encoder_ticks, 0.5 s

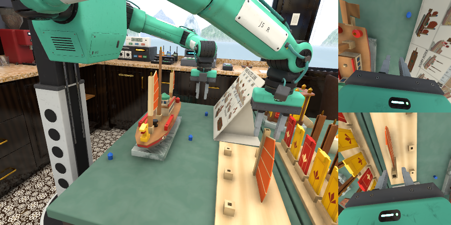R joints 96 24 -123 64 113 -64 124, 738 -207 963, 0 6 -100, -100 2 0, 41. L joints 72 38 -88 109 -107 86 -17, 525 141 948, 1 0 -100, 100 3 1, 26. Torso joints 732. Base. Camera 586 -742 1200, -22 91 -36, 97 25 4
3141,2317,647,2777,3330,1325,3461,41,2867,2484,1044,3288,829,3024,1852,26,732,0,0,2048

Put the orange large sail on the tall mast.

3131,2305,625,2764,3343,1349,3453,41,2869,2484,1045,3290,831,3026,1853,26,730,0,0,2048
